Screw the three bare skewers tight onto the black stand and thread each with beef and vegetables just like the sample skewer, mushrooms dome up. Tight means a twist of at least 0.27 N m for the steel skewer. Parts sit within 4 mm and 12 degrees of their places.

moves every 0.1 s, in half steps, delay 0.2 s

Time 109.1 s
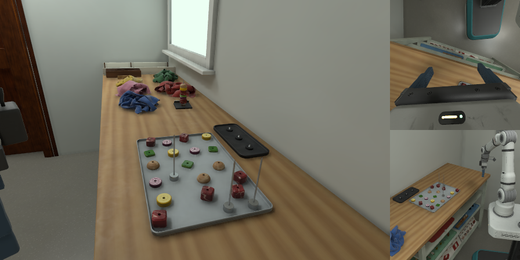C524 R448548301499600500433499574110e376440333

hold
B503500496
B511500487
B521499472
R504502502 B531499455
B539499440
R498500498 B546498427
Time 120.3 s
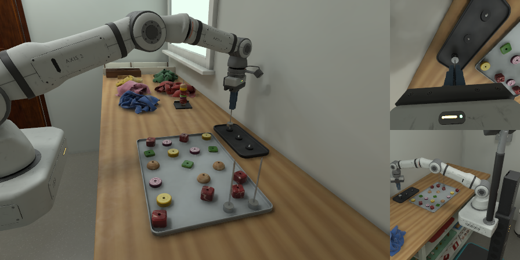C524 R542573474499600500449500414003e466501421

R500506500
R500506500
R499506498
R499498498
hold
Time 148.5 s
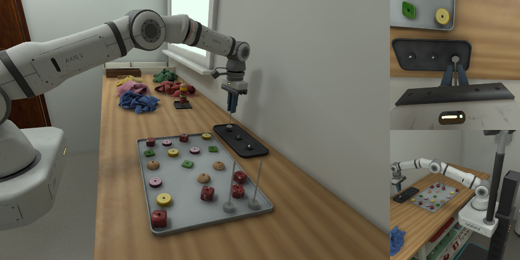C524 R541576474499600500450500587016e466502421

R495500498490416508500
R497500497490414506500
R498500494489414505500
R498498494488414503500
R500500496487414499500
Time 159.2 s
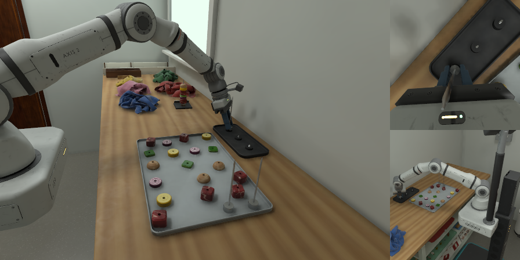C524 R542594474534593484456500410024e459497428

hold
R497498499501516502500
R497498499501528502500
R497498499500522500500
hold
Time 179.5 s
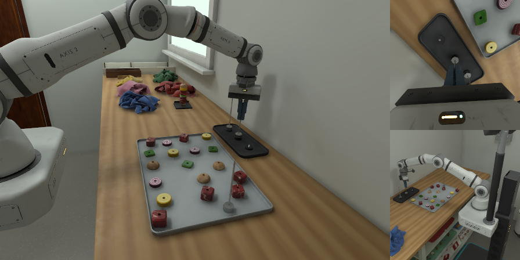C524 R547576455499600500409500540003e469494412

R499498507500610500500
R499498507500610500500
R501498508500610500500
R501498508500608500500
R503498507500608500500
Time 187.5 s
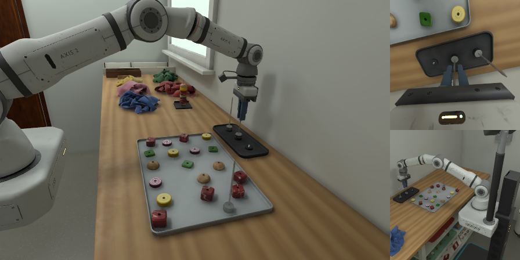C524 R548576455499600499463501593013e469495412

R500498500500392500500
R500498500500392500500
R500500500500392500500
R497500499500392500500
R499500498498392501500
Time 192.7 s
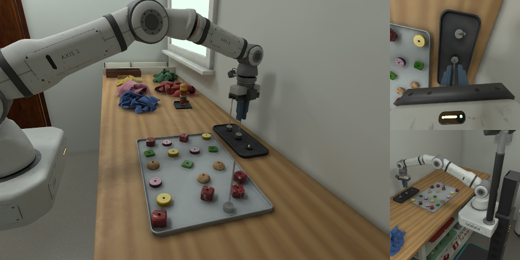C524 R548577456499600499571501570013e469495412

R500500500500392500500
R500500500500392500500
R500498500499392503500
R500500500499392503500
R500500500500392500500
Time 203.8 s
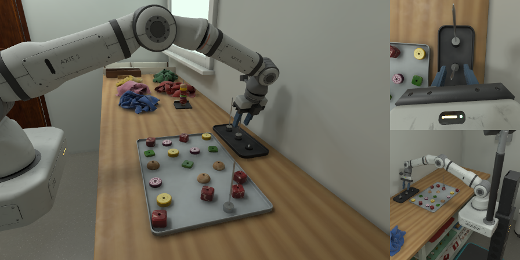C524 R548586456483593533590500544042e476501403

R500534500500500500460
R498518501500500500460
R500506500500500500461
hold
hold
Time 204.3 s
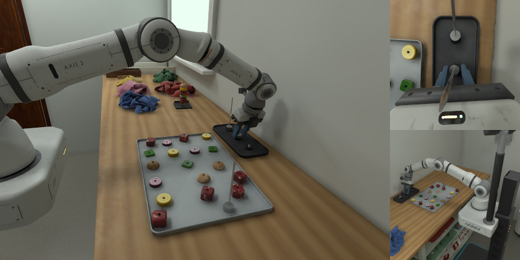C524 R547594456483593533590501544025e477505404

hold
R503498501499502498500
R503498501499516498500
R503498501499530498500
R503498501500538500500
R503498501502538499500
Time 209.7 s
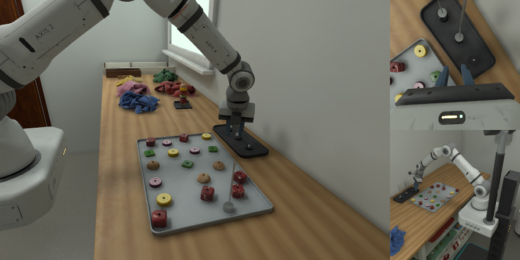C524 R538583433504595530599499489030e463473392

R478446388485396495500
R480446387486396493500
R482446386488398492500
R484446386492398490500
R484448388494396490500
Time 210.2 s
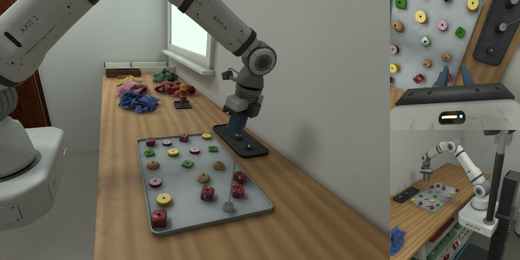C524 R532568402486598512562499578030e459464379

R485458389495396487500
R486472391497396488500
R485488394502400488500
R487498404503406490500
R490504427503428490500
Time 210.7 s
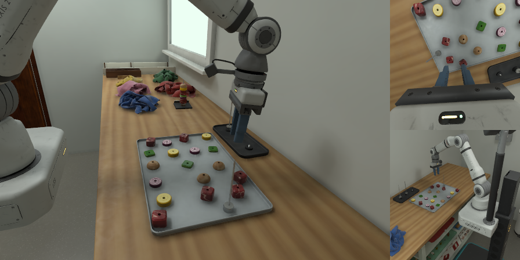C524 R528558376492600499484500599030e450456371

R494506453501452493500
R497504476501476497500
hold
R500500500498498501500
hold
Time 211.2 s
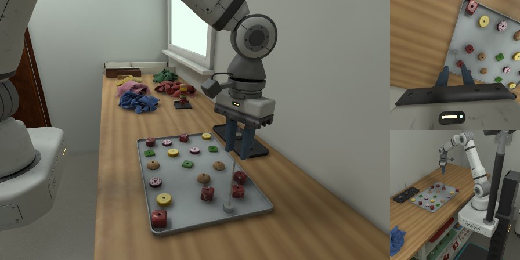C524 R526559359500600500434500575030e446452364

hold
hold
R498512501
R498528501
R497550499
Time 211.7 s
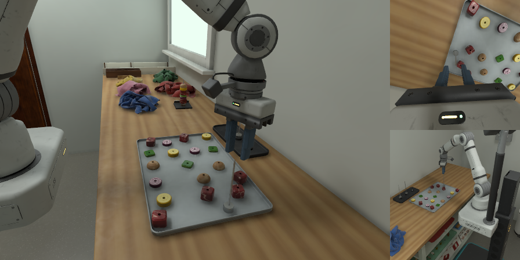C524 R526559359499600499433500574030e446452364

R497564499
R497568499
R496562500
R497548499
R497532499502500499500
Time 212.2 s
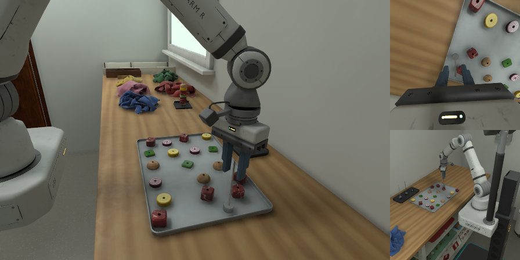C524 R525575359499600499433500574030e453458364

R498514501
hold
R500500500
R500500500500500500470
hold
hold
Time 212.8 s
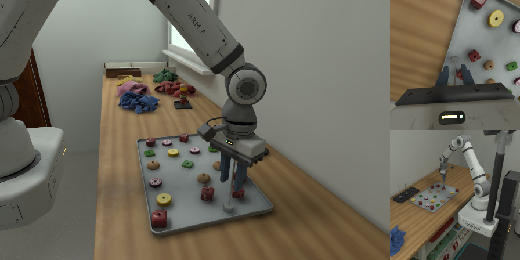C524 R524579359499600500433500574030e455459363

hold
hold
hold
hold
hold
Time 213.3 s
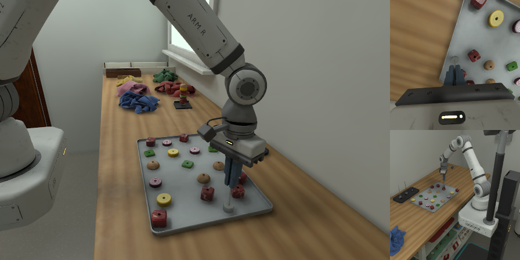C524 R524579359499600500433500574003e455459363

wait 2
R500476500
R502454504500498500500
R510438524500482500500
R519440551500462500500
R528462575500446500500
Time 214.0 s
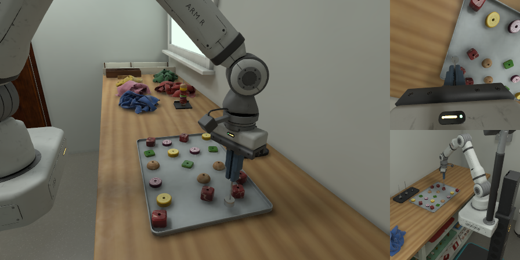C524 R525571361499600500430500571003e451457364

R534484588500436500500
R536498593500430500500
R537500595500428500500
R537500595500428500500
R535500596500430500500
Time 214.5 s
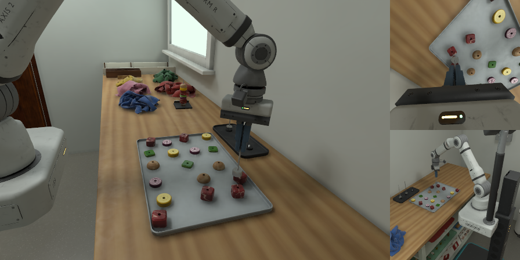C524 R533567381499600499404499528003e453458372

R537502595502430499500
R537502595502430499500
R537502595502430499500
R535500596502430499500
R534500594500428500500
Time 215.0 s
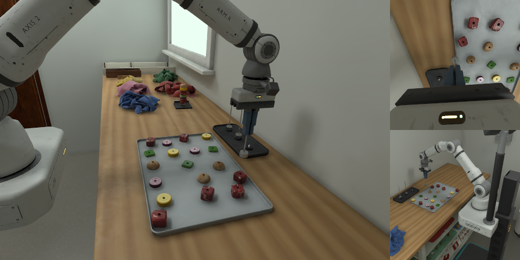C524 R543567408499600499409499459003e462469387

R534502594500430500500
R535508592502432499500
R533514586502436499500
R522522558501456497500
R510528530501476497500
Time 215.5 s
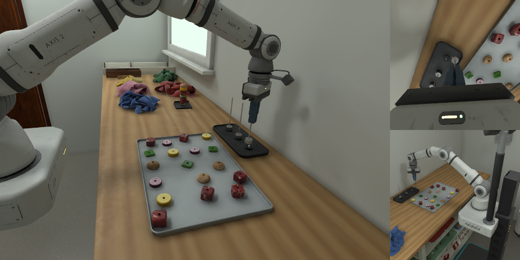C524 R553569432499600499450499413003e470485399

R504518509
R501508502500498500500
hold
hold
hold
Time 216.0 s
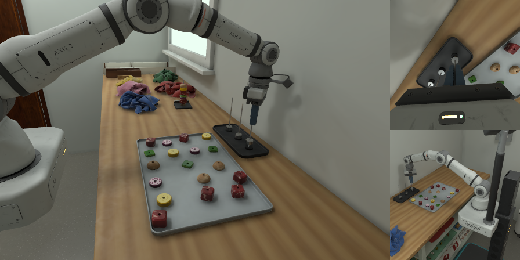C524 R554573436500600499459499409003e471489402

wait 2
R500502500
R501508502
R501510502
R500510500
R499508498
R499506498
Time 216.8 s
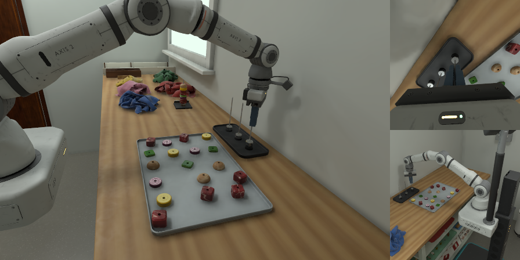C524 R554575436500600499459499409003e472490402

R498506501
R498506501
R497506499
R498498501
hold
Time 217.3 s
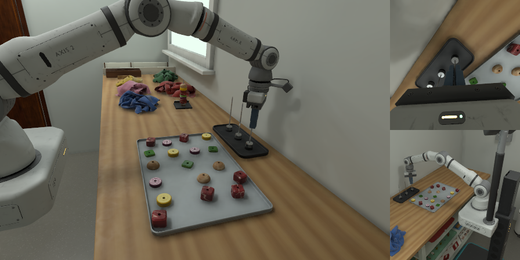C524 R554576436500600500459500409003e472491402

hold
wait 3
R496498500500544500500
R496498500500586500500
R496498500500606500500
R496498500500608500500
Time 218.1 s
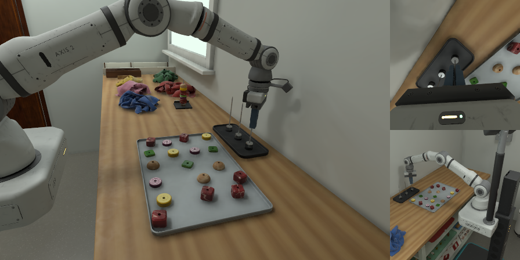C524 R554576436500600500450500413003e472491402

R494498500500608500500
R494498500500608500500
R494498500500608500500
R494498500500610500500
R493498503500610500500
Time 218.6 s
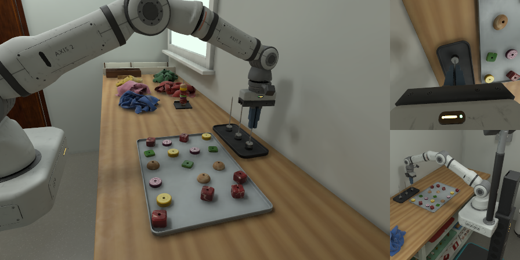C524 R554576436500600499400500500003e472490402

R493498503499608498500
R493498503499608498500
R493498505499608498500
R495498504499608498500
R496498506499608498500
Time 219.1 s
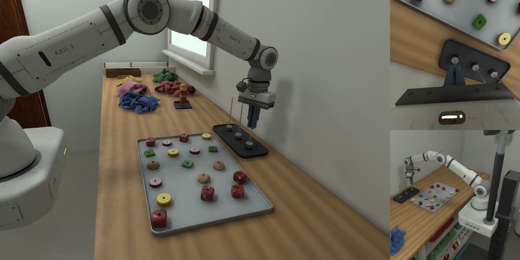C524 R553576436499600499443500582003e471490402

R496498506499608498500
R496498506499610498500
R498498505499610498500
R498498505499608498500
R498498505499608498500
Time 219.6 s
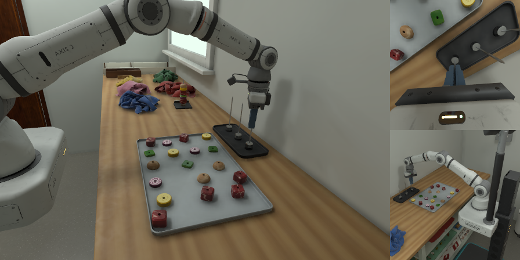C524 R553576436499600500536501593003e471490402

R498498505499602498510
R498498505499566498500
hold
hold
R501500497500494500500
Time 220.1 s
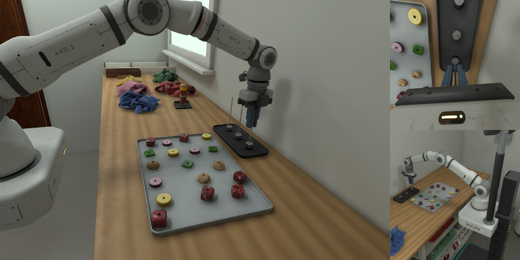C524 R553576438500600500590500543013e471490403

R500500500500458500500
R499500498500418500500
R499500498498398501500
R501498497498394501500
R500498500500392500500
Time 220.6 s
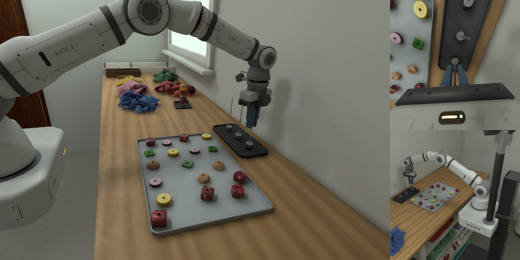C524 R553576437500600500575500567013e471490403

R500500500500392500500
R499500498500392500500
R500500500498392501500
R499498498498394501500
R500498500500394500500
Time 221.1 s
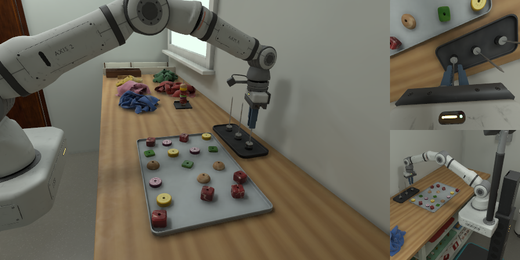C524 R553576437500600500488500599013e471490403

R499500498500392500500
R501500497500392500500
R500500500498394501500
R500498500498394501500
R500500500500392500500
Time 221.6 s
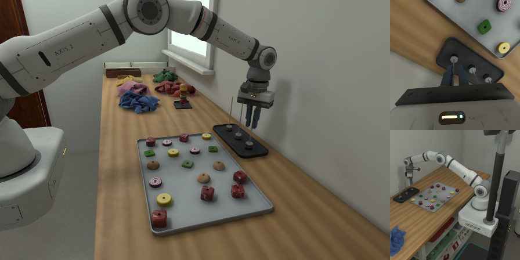C524 R553576437500600500407500538013e471490402

R499500498500392500500
R499500498500392500500
R500498500498392501500
R502498499498394501500
R500500500500400500500
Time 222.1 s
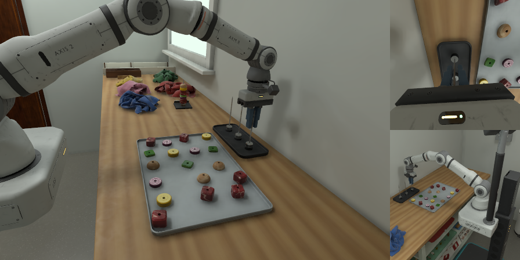C524 R553576437500600499411500454013e471490402

R499500498500436500500
R499498498500474500500
hold
R500500500500500500487
hold
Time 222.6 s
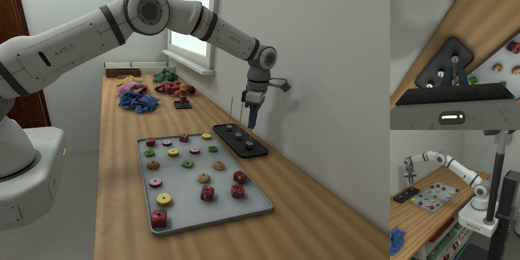C524 R554576437500600499460499408013e471490402

hold
hold
hold
hold
R500500500500508500500
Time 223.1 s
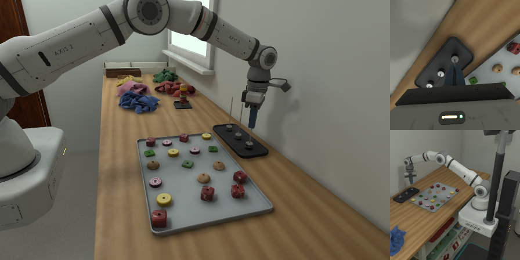C524 R554576436500600499460499409003e471490402

R500500500500544500500
R500500500500582500500
R500500500500602500500
R498500501500606500500
R498500501500608500500
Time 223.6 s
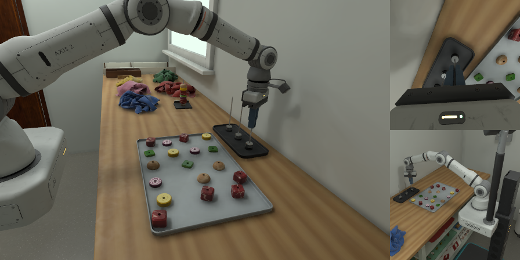C524 R554576436500600499428499431003e471490402

R498500501502608499500
R497500499502608499500
R497500499502608499500
R497500499502608499500
R496500500501606497500
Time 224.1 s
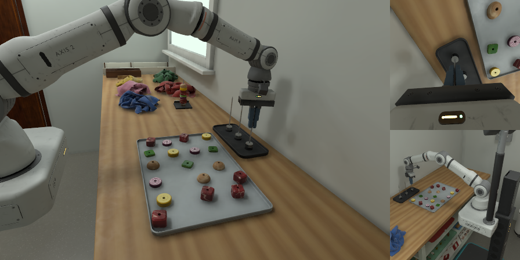C524 R554576437500600499402500520003e472491402

R496500500501606497500
R496500500501608497500
R496500502500608500500
R494500502499608498500
R494500502499608498500
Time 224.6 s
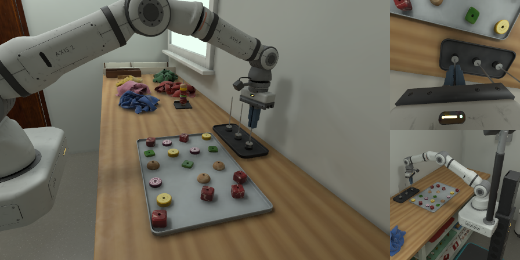C524 R554576436499600499461500592003e472491402

R494500502499608498500
R495500504499606498500
R495500504499606498500
R495500504499608498500
R496500506499600498510
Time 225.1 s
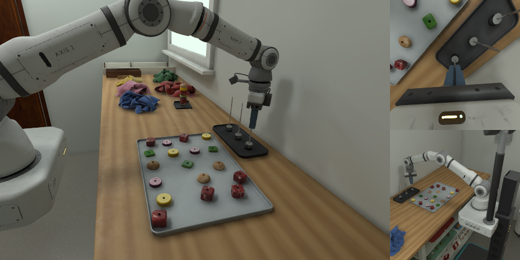C524 R554576436499600500545501589003e472491402

R496500506499564498500
hold
R498500505497504499500
R500498500
R501498497500500500500
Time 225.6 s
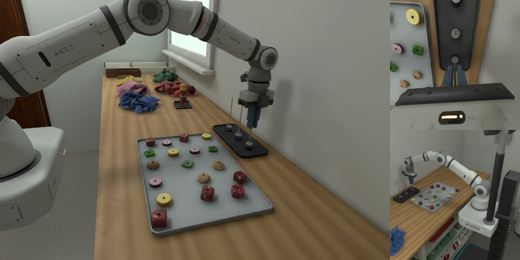C524 R553576437500600500591500542013e471490402

hold
hold
R500500500500456500500
R500500500500414500500
R500500500500394500500
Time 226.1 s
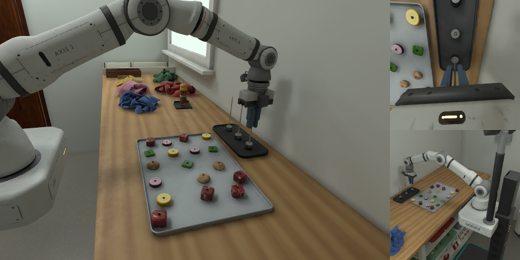C524 R554576436500600499590501544013e471490402

R502500499500394500500
R500500500500392500500
R500500500498392501500
R500500500498394501500
R500500500500394500500
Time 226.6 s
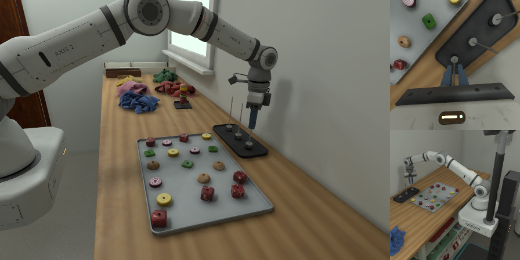C524 R554576436500600500517500599013e472490402

R499500498500392500500
R499498498500392500500
R500498500498392501500
R500500500498394501500
R498500501500394500500
